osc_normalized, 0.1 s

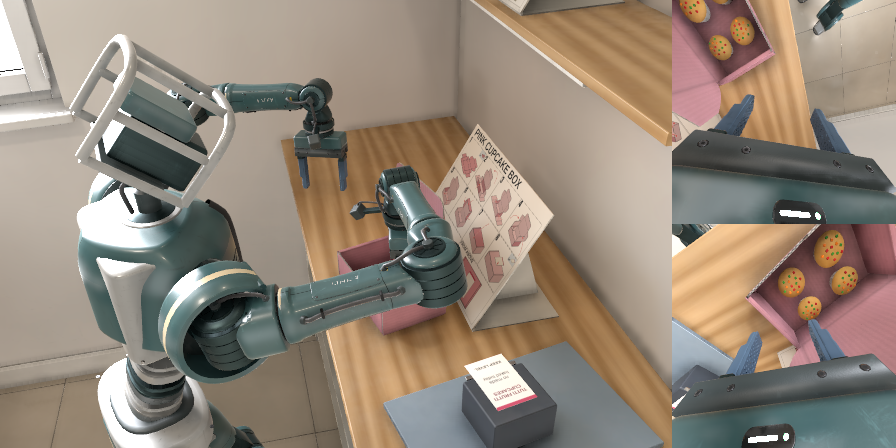R 478 -63 148, 9 9 -99, 56 82 12, 66. L 469 232 208, -5 -10 -99, -66 75 -5, 80. Base. Camera -154 -966 984, 40 74 -55, 86 -51 -7

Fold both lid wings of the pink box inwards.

[0.032, -0.112, 0.042, 0.104, 0.069, -0.141, -0.20, 0.092, -0.010, 0.038, -0.021, 0.025, 0.113, -0.45, 0.000, 0.000, 0.000]
